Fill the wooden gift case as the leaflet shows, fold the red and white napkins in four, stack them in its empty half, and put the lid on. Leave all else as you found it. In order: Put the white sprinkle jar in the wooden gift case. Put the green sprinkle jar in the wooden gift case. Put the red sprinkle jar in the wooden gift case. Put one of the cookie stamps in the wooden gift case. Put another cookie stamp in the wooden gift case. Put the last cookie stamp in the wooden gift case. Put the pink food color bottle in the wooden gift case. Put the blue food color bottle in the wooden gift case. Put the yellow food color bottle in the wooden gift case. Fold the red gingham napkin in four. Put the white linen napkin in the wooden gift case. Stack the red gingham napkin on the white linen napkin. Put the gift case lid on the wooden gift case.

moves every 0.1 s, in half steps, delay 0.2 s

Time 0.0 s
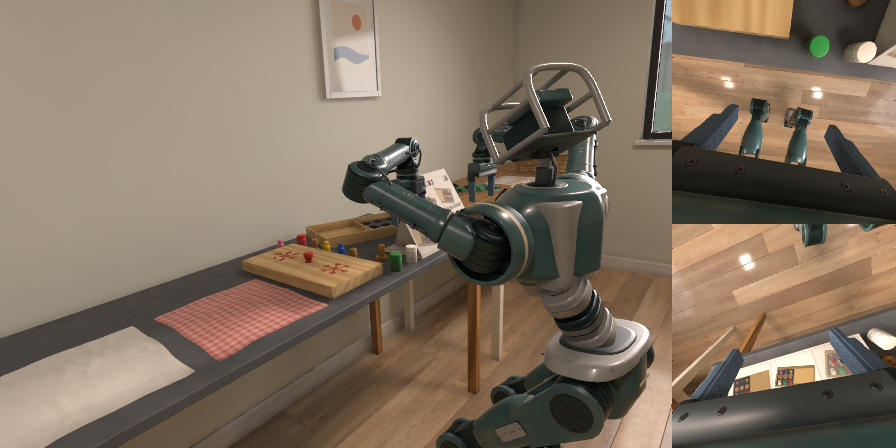C514 R625584632499600501424500435110e694530601 L551585573500600500576500565110e514542508

hold
E510501
E534504
E568508
E601512
E622514
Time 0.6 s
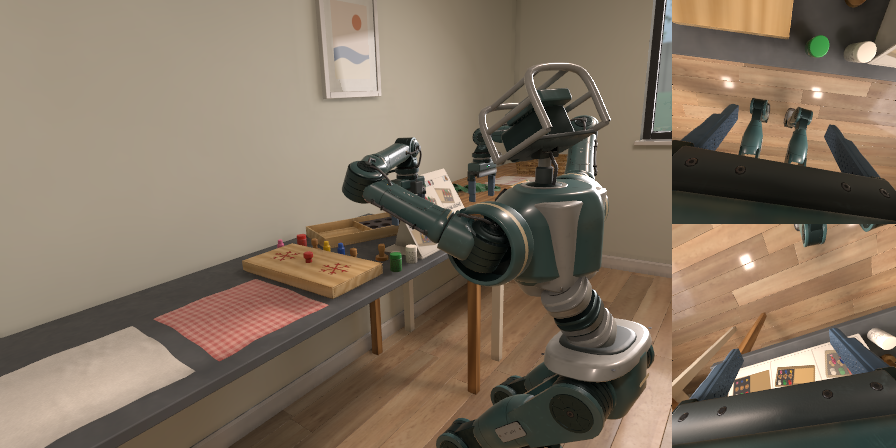C514 R625584632499600501424500435110e694530601 L551585573500600500576500565110e514542508

E626514
E611513
E581509
hold
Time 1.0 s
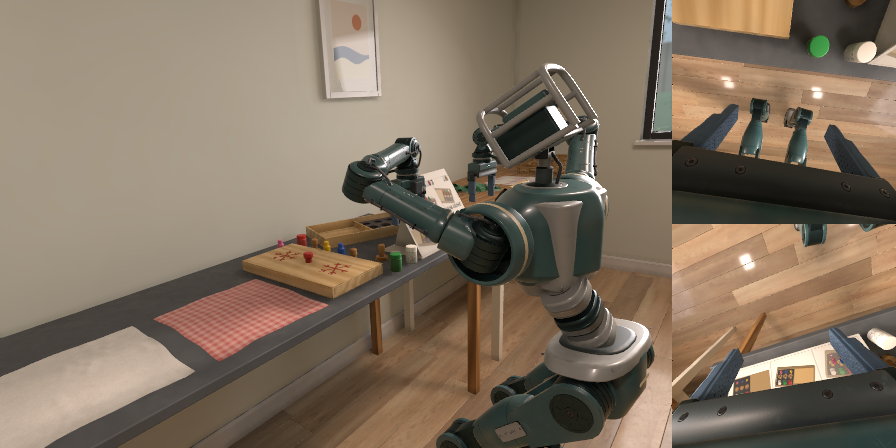C514 R625584632499600501424500435110e694530601 L551585573500600500576500565110e514542508

hold
hold
hold
hold
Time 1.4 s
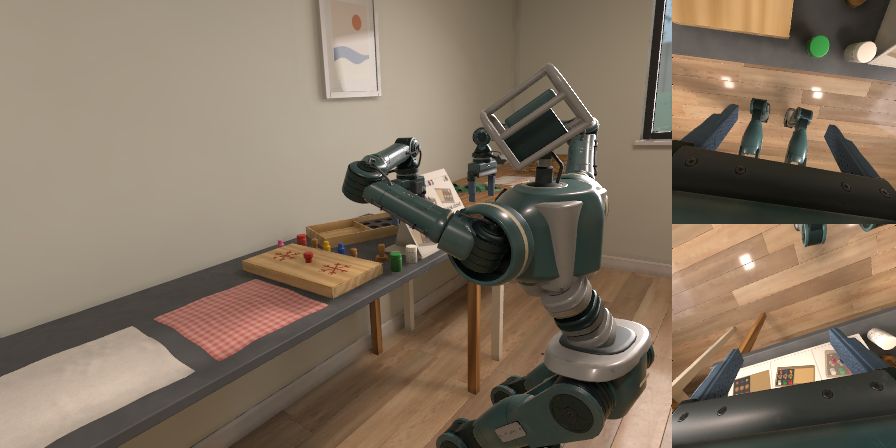C514 R625584632499600501424500435110e694530601 L551585573500600500576500565110e514542508

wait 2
R500498500 L500498500
R500492500e500492500 L500492500e500492500
R500482500e500482500 L500482500e500482500
R500472500e500470500 L500472500e500470500
R500464500e500462500 L500464500e500462500
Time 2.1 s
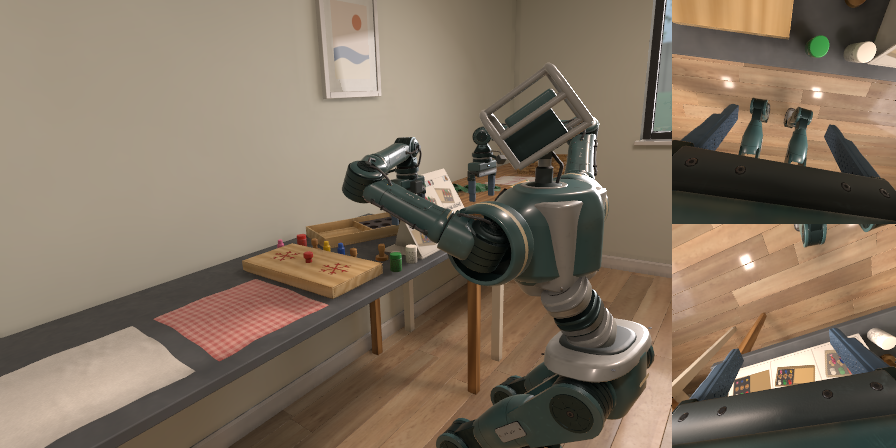C514 R625583632499600500424500435110e694528601 L551583573500600500576500565110e514540508

R500454500e500456500 L500454500e500456500
R500448500e499454498 L500448500e503454501
R500448500e499454498 L500448500e503454501
R500452500e499456498 L500452500e500456500
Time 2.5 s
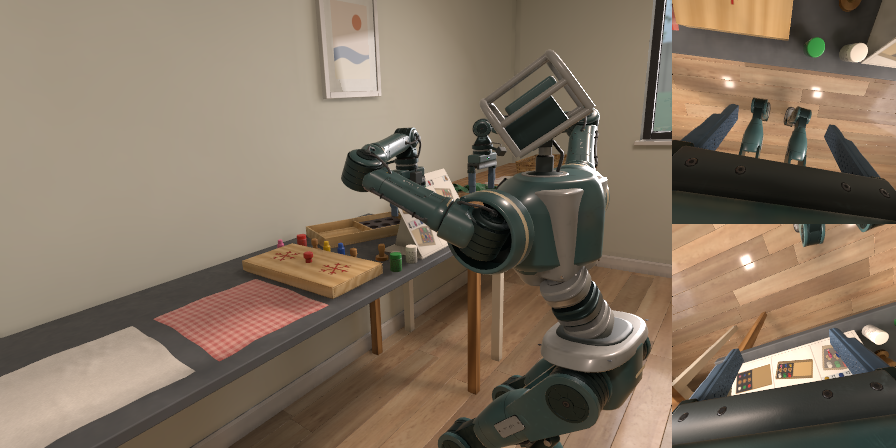C514 R625574632499600500424500435110e694519601 L551575573500600500576500565110e514531508

R500456500e500458500 L500458500e500458500
R500460500e500458500 L500460500e500458500
R500462500e500460500 L500460500e500460500
R500462500e500460500 L500460500e500460500
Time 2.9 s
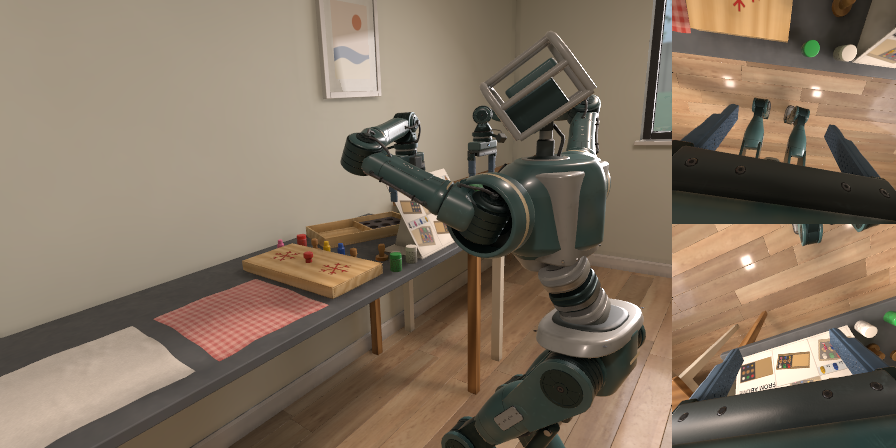C514 R624564632499600501424500435110e694510600 L551565573500600500576500565110e514522508

R500460500e500460500 L500462500e500460500
R500462500e501462502 L500464500e500460500
R500460500e500460500 L500458500e500460500
R500460500e500460500 L500458500e500460500
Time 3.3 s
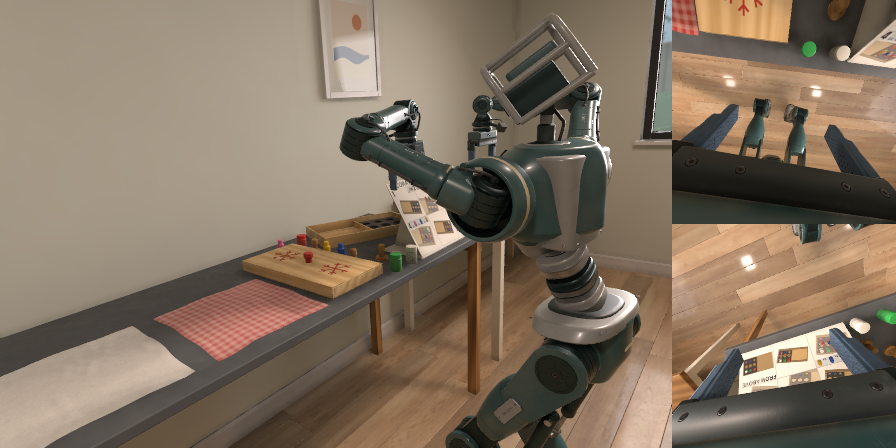C514 R625555632499600501424500435110e694502601 L551556573500600500576500565110e514513508

R500460500e500460500 L500460500e500460500
R500460500e500460500 L500460500e500460500
R500460500e500458500 L500460500e500460500
R500460500e500458500 L500460500e500460500
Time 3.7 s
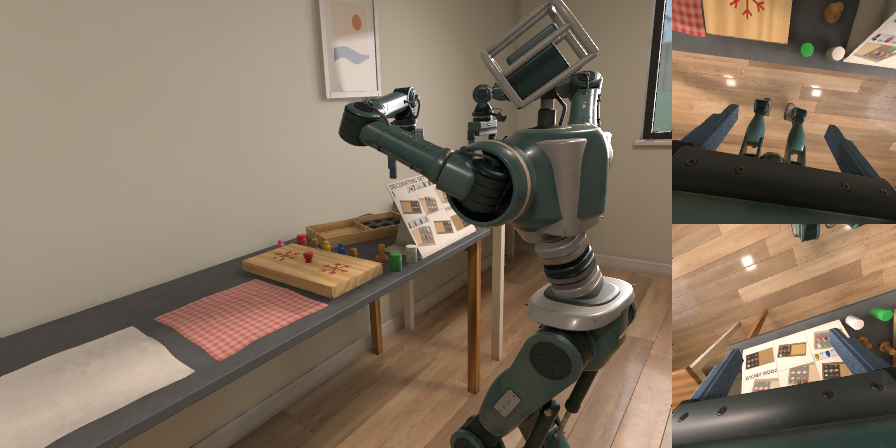C514 R624546632499600500424500435110e694493601 L551546573500600500576500565110e514505508

R500460500e500460500 L500462500e500460500
R500460500e500460500 L500462500e500460500
R500460500e500460500 L500460500e500460500
R500458500e500458500 L500458500e500458500
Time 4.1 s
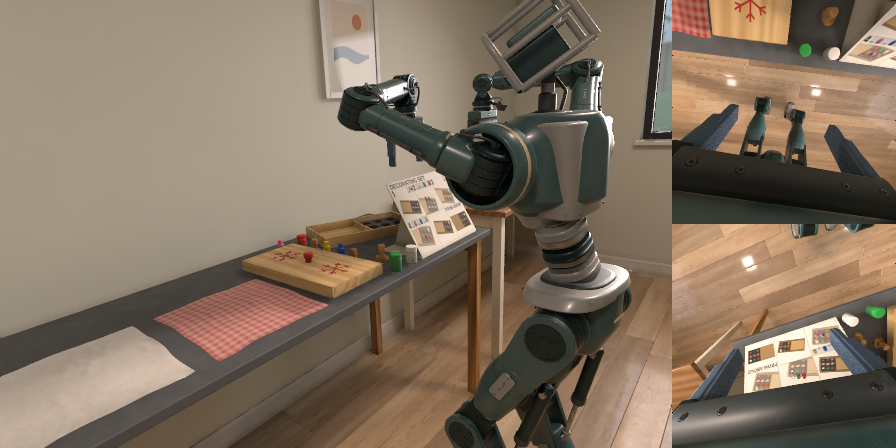C514 R624538632499600501424500435110e693485601 L551539573500600500576500565110e514496508

R500460500e500460500 L500460500e500460500
R500460500e500460500 L500460500e500460500
R500464500e501462502 L500464500e498462501
R500470500e502462504 L500468500e497462499
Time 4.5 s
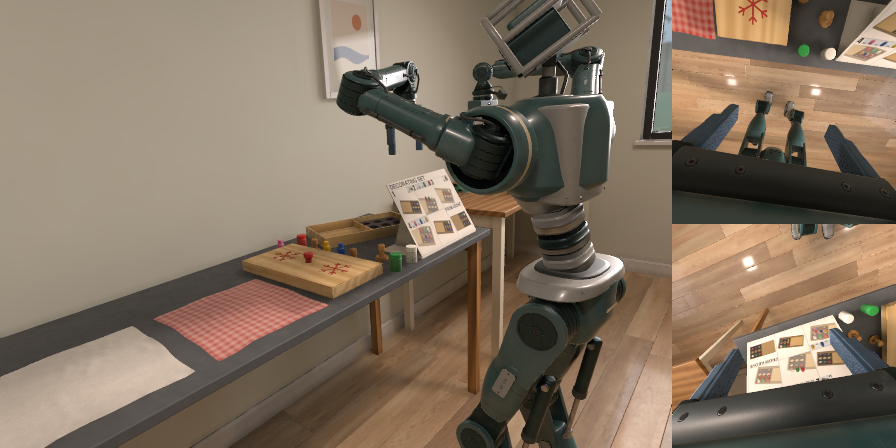C514 R624529632499600501424500435110e693476601 L551530573500600500576500565110e514487508

R500480500e501470502 L500480500e497472499
R500490500e500484500 L500490500e498486501
R500496500
hold
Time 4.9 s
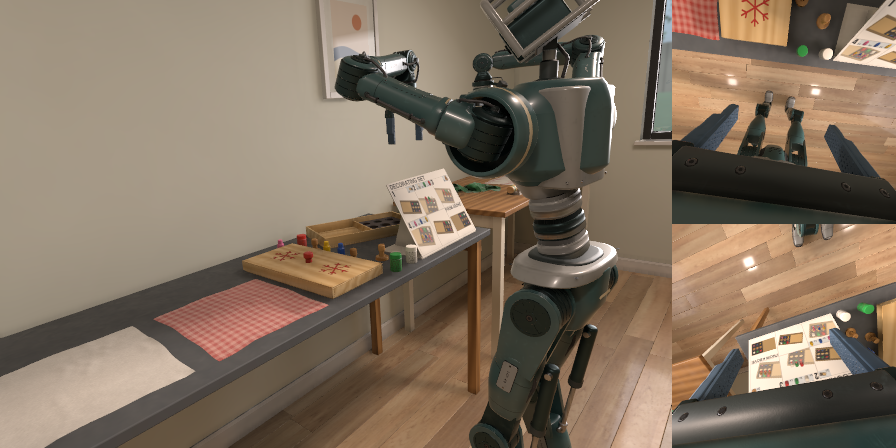C514 R625524632499600501424500435110e694470601 L551525573500600500576500565110e513482508

hold
hold
E490501
E465503
E432506
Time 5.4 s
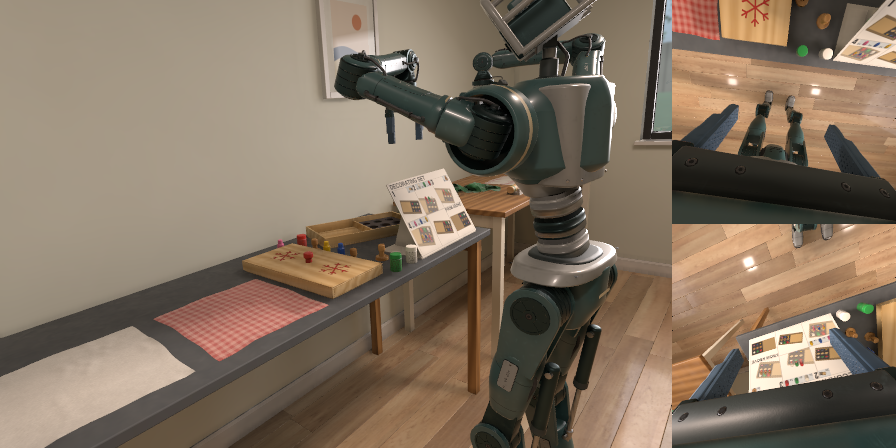C514 R625524632499600500424500435110e694470601 L551525573500600500576500565110e513482508

E403508
E390509
E398508
E427506
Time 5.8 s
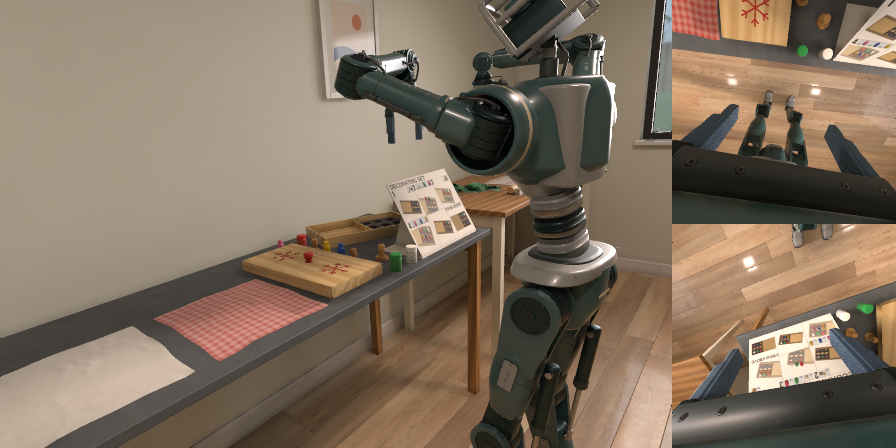C514 R625524632499600501424500435110e694470601 L551525573500600500576500565110e513482508

hold
hold
hold
hold
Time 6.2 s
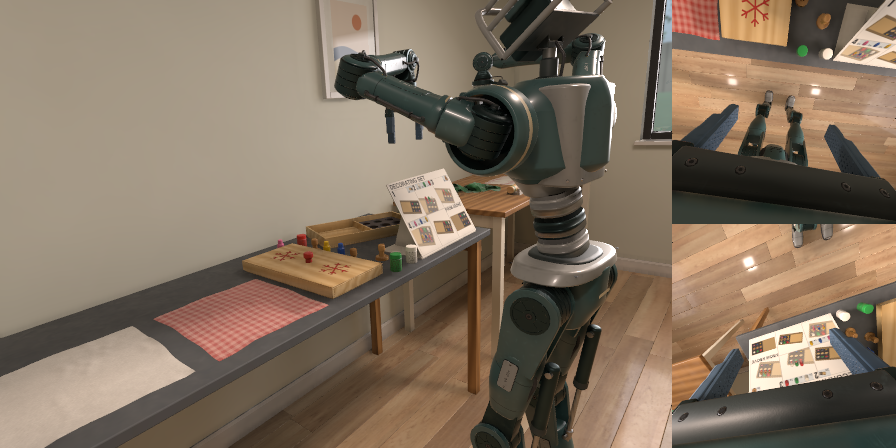C514 R625524632499600501424500435110e694470601 L551525573500600500576500565110e513482508

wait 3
E503510
E510535
E518568
E526595
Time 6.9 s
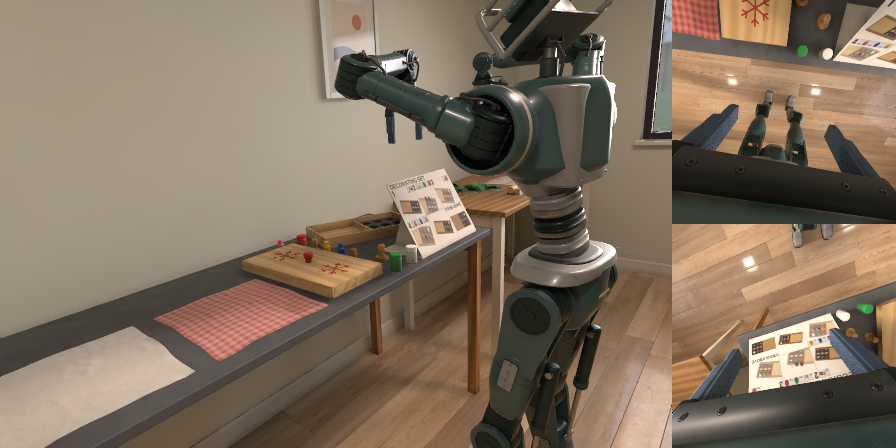C514 R625524632499600501424500435110e694470601 L551525573500600500576500565110e513482508

E528604
E525591
E517561
hold
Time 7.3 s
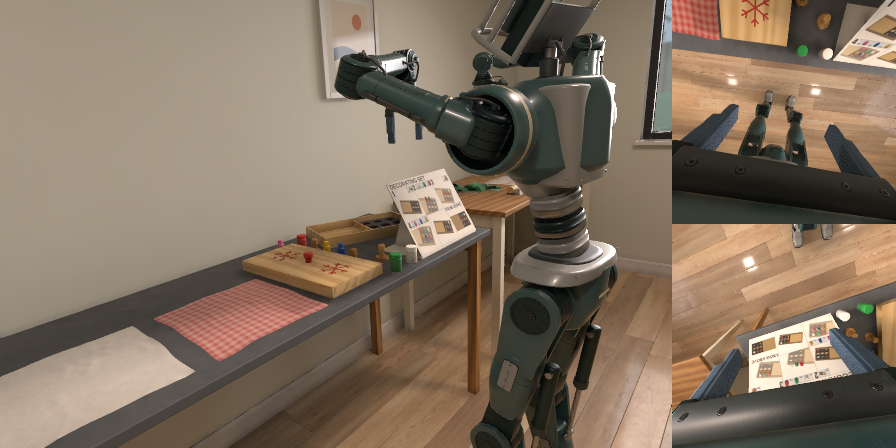C514 R625524632499600501424500435110e694470601 L551525573500600500576500565110e513482508

hold
hold
hold
hold
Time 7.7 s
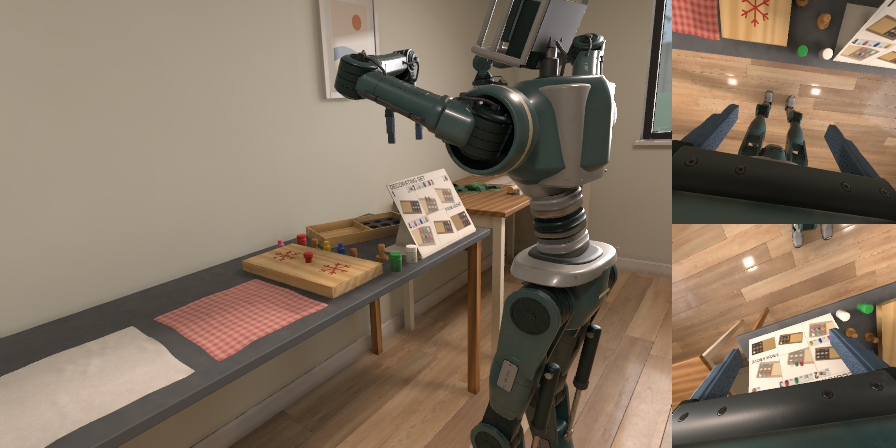C514 R625524632499600501424500435110e694470601 L551525573500600500576500565110e513482508

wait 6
L484502479
L467506456
L450508436
L442510424
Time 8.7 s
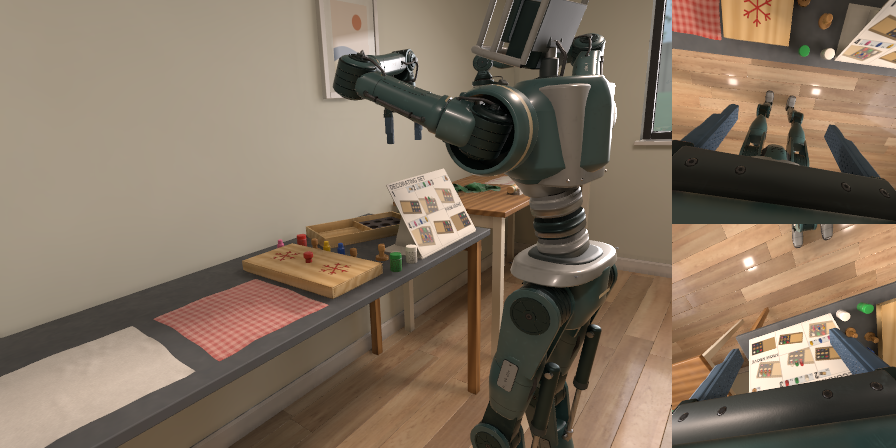C514 R625524632499600500424500435110e694470601 L548525568500600500576500565110e511483503

L438512418e463518408
L438512415e470518403
L437510417
L437510417
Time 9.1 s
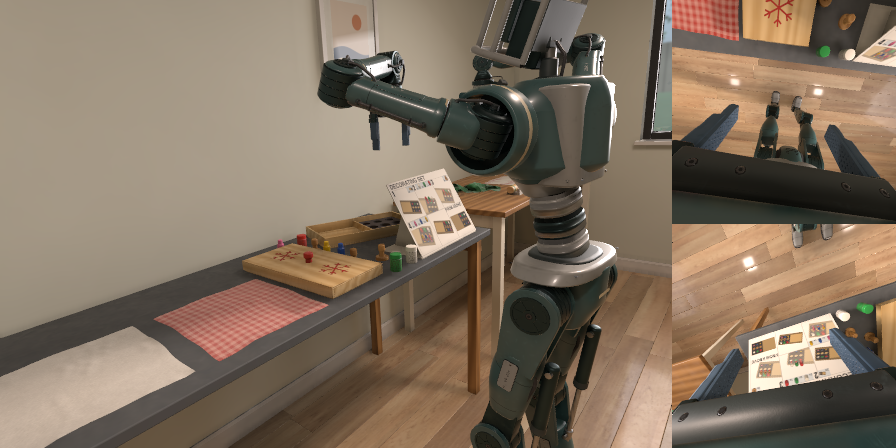C514 R625524632499600500424500435110e694470601 L535528552500600501576499564110e503487485

L438512418
L441512421
L443510425
L448508432e507524424
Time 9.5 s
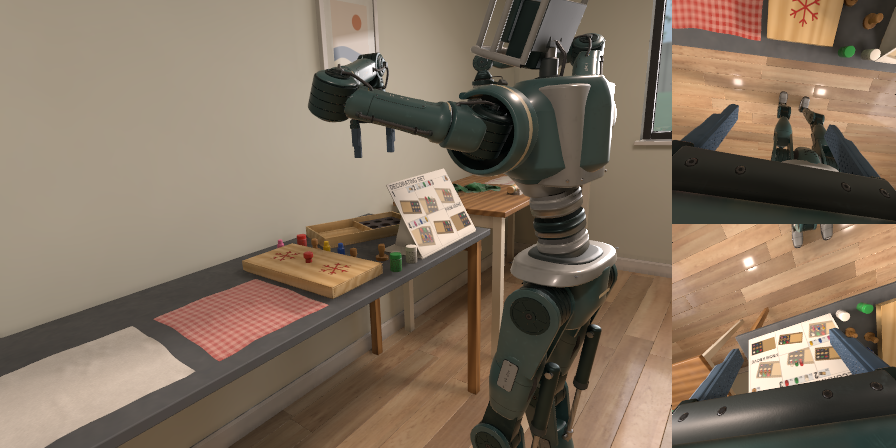C514 R624524632499600500424500435110e694470601 L522530535500600501576499564110e500494465

L457508442
L470506458
L484504479
hold
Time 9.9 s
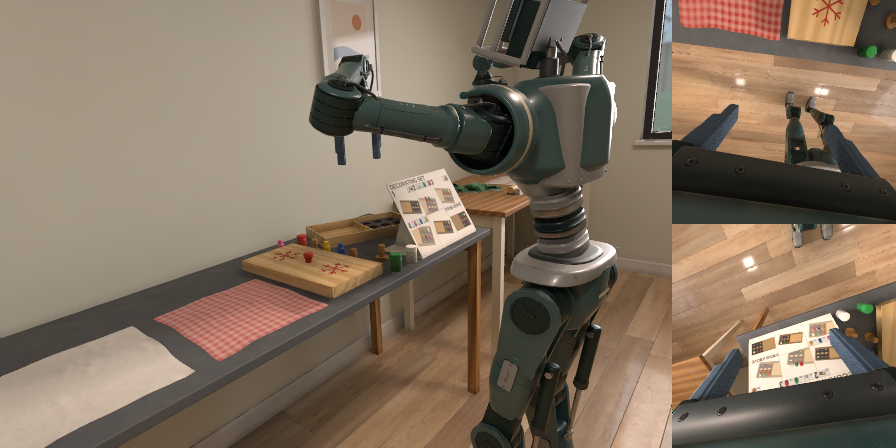C514 R625524632499600501424500435110e694470601 L513532522500600501577499564110e501499451

hold
hold
L500500500500498500500
R502502501501500498500
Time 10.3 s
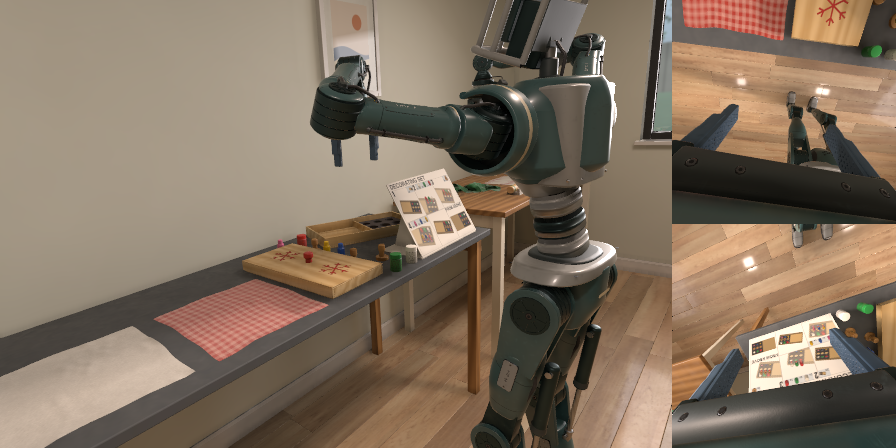C514 R625524632499600500424500435110e694470601 L512532522500600500577500564110e501500450

R505504504505498497500
R509508505508496494500
R512512508512494489500
R515514510516492487500
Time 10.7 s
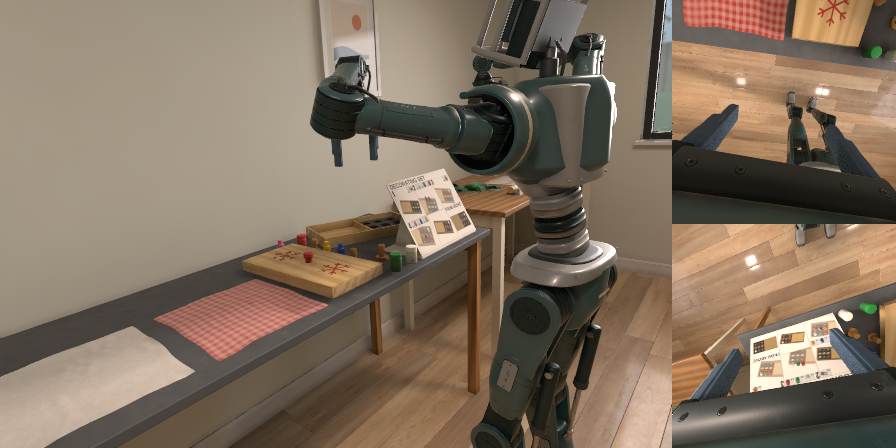C514 R625525632502600504425504434110e694469601 L512532522500600500576500565110e501500450

R518516513519488487500
R521516515521486484500
R521516518526484482500
R521514521528480482500
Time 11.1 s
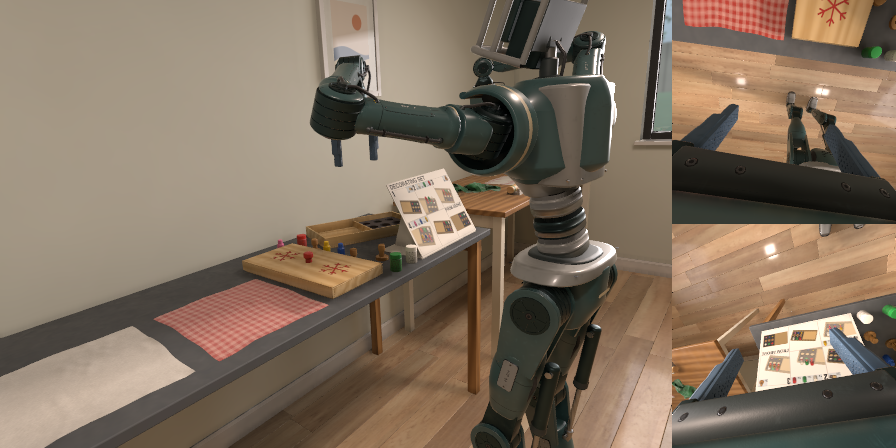C514 R629528635511598517431520430110e694468600 L512532522500600500576500565110e501500450

R522512524530476484500
R523512528529474485500
R522512530529468488500
R517512533529462491500e532512488
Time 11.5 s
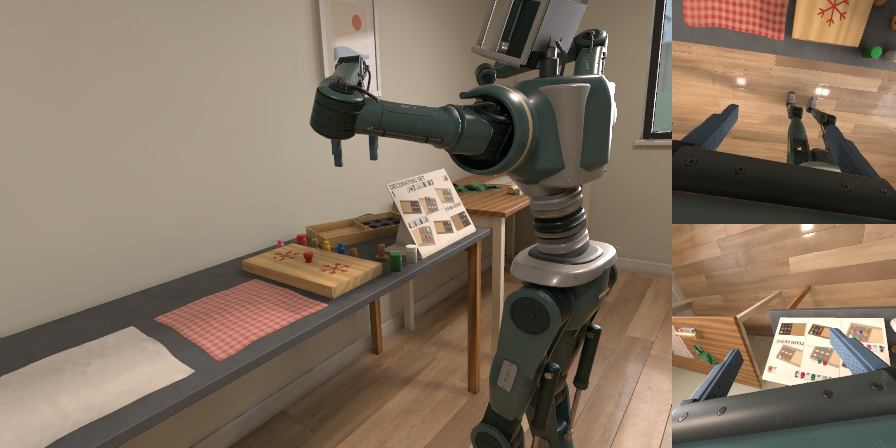C514 R634531640517590540447543427110e695468598 L512532522500600500576500565110e501500450

R511514533526456494500e540520487
R500518531525448498500e554540489
R485522527523440504500e563564494
R466524518523434507500e567582499
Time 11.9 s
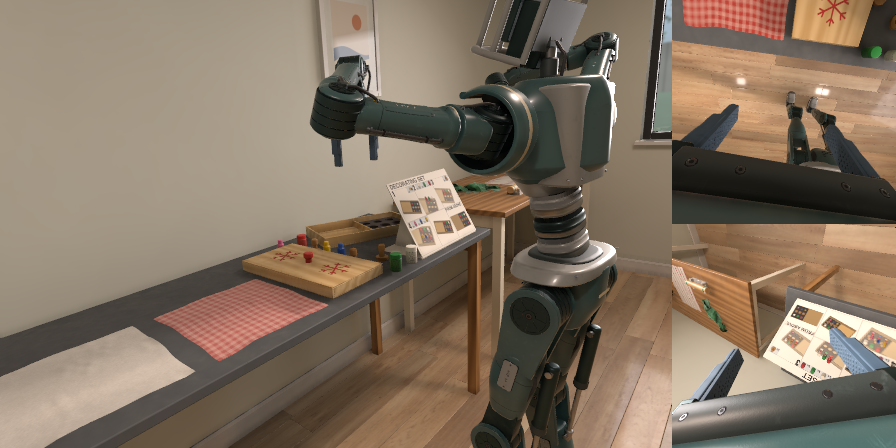C514 R636535648501578563478561424110e704473596 L512532521500600500576500565110e501500450

R444522507525430511500e557596504
R420514495531426513500e545606509
R400496488538426517500e530612515
R384474482548424520500e514616520
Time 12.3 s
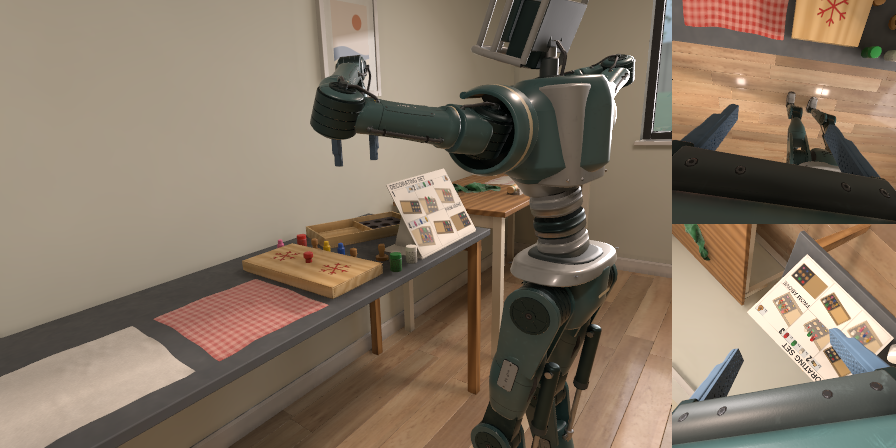C514 R625538649466565568506573432110e717492596 L512532522500600500576500565110e501500450

R376452478557428525500e495612527
R375434474565432529500e481604531
R383428468570436529500e468592531
R390430459574440527500e456580533
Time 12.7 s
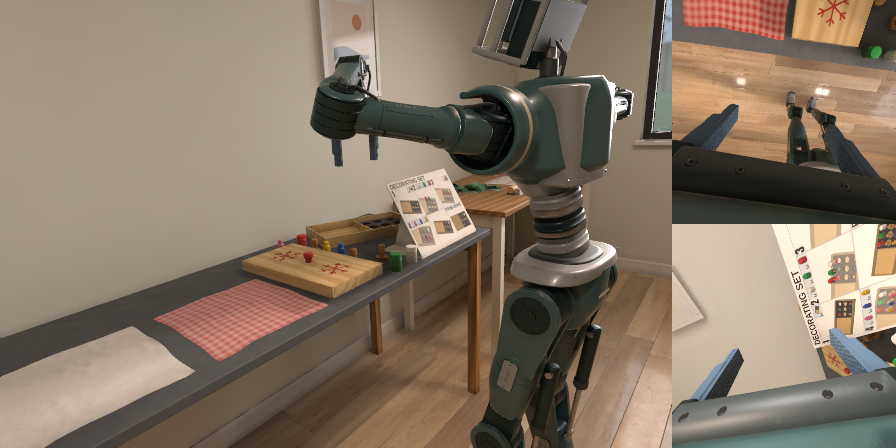C514 R600529644424529557518595475110e716516602 L512532522500600500576500565110e501500450

R398438444575442523500e446568535
R405454429577444518500e439562534
R411474416578444514500
R414498400579444510500
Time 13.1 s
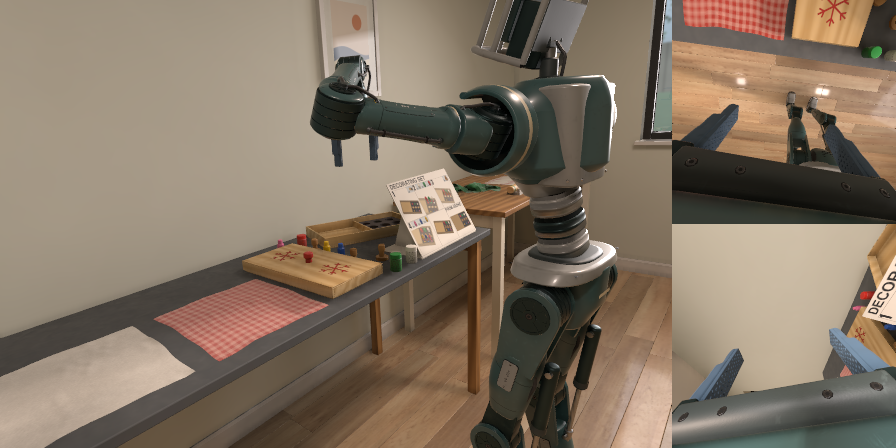C514 R578516632403491524500594533110e705531609 L512532522500600500576500565110e501500450

R420522387581442504500e419532533
R430546382582442499500
R440572383583442492500 L500500500
R453590389583442489500
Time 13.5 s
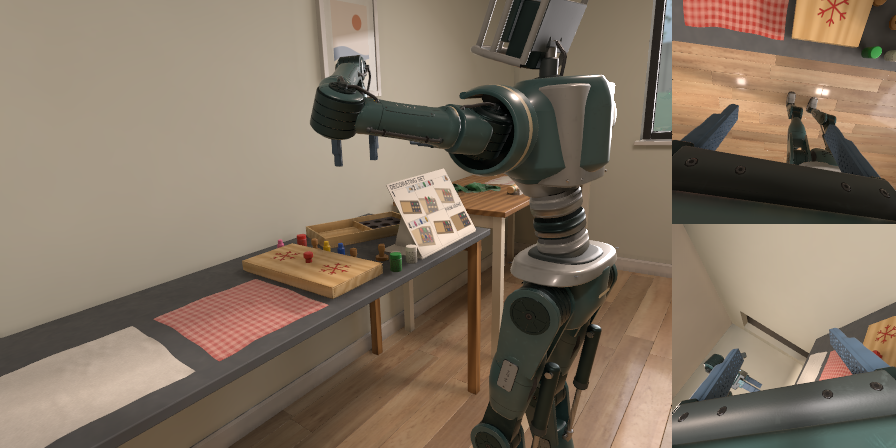C514 R561520609404488475473560575110e688539616 L512532522500600500576500565110e501500450

R465604399581440485500
R477614420579442481500
R489620443579446478500e416482515
R500620466578448477500e421484509
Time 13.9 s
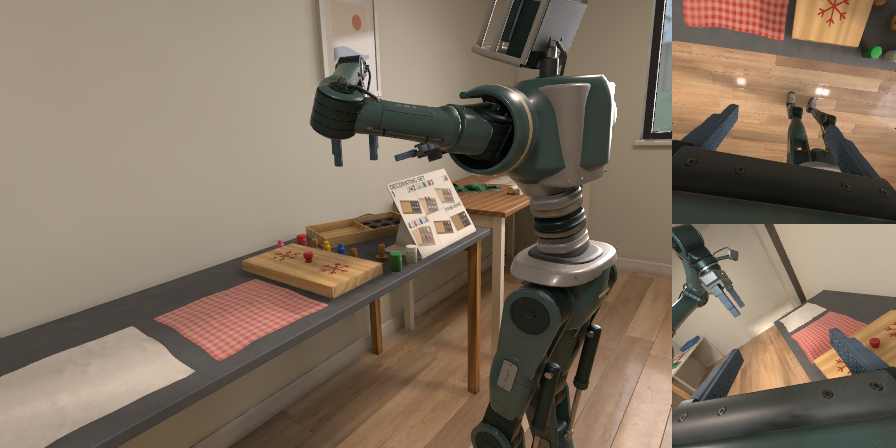C514 R553545587427529438438512578110e670537621 L512532522500600500576500565110e501500450

R509612489573452476500
R514598512570456473500
R518586528566460472500
R519570543562466471500
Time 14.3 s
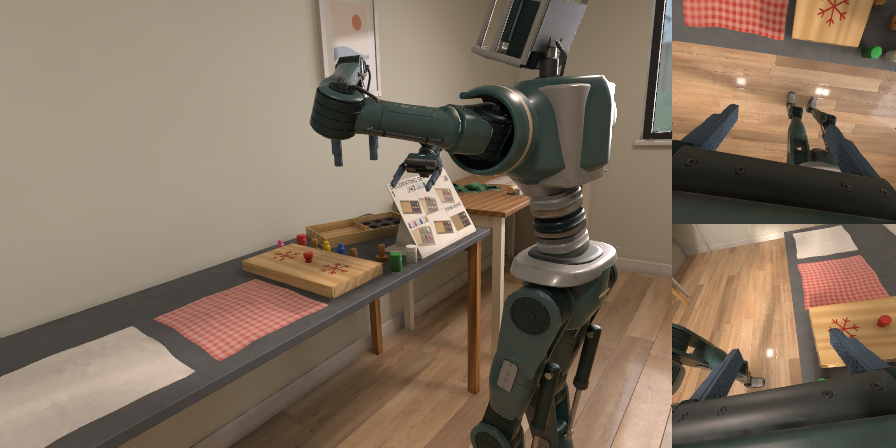C514 R554565585454567442417491555110e654532623 L512532522500600500576500565110e501500450

R518554552557470473500
R517538557553474475500e453474494
R516526556546478477500
R514516551541484480500
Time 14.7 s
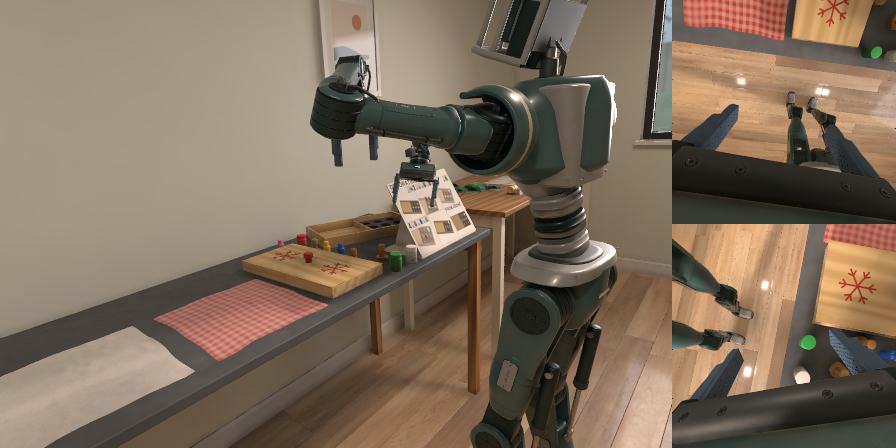C514 R558577595481593469405491530110e643525622 L512532522500600500576500565110e501500450

R511506549536488483500
R510502540529490485500
R507500532522492487500
R505498522515496492500
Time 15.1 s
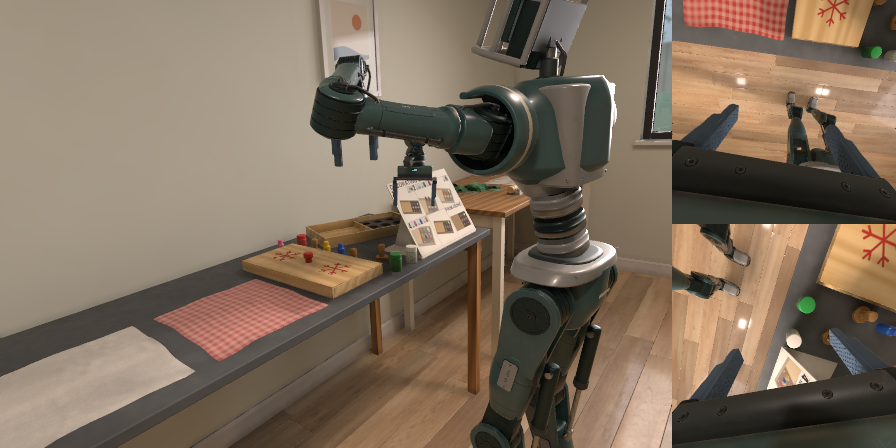C514 R561579605496600493402497519110e637520621 L512532522500600500576500565110e501500450

R501498511508498497500
hold
hold
R500522506500500500493
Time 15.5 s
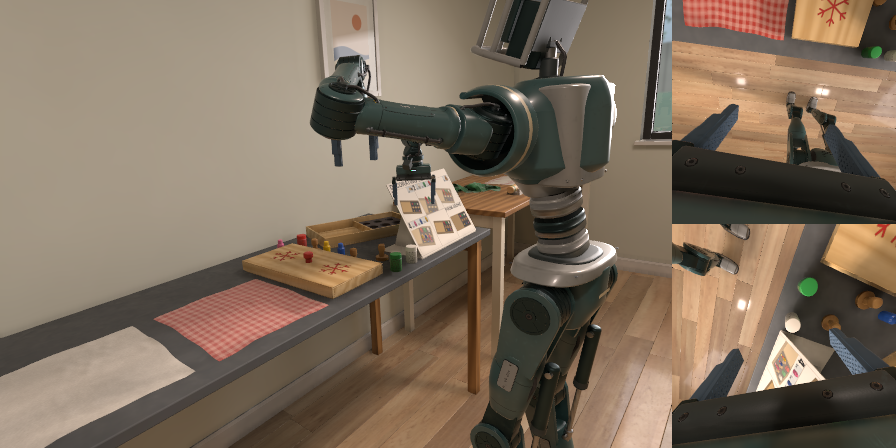C514 R561579608500600500401500516110e635518620 L512532522500600500576500565110e501500450

R498544511500500500481
R497566516
R496576520500500500479
R495582522
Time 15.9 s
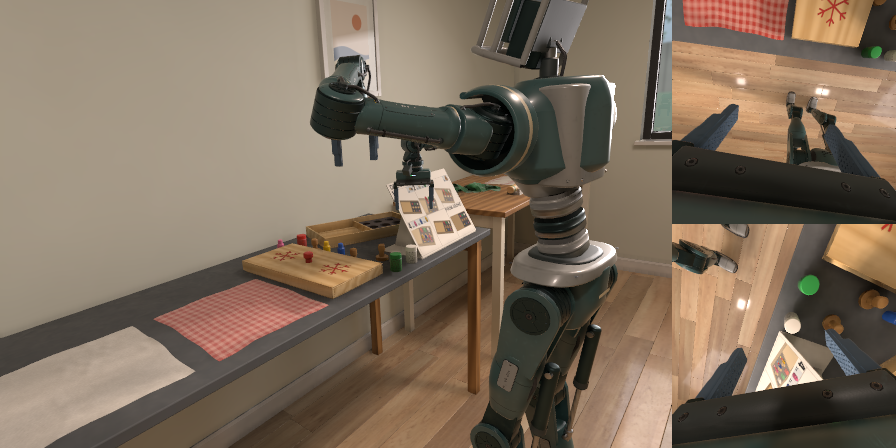C514 R561587610500600500401500517091e634522620 L512532522500600500576500565110e501500450

R495580522500500500487
R496576520
R496570520500500500493
R495556515
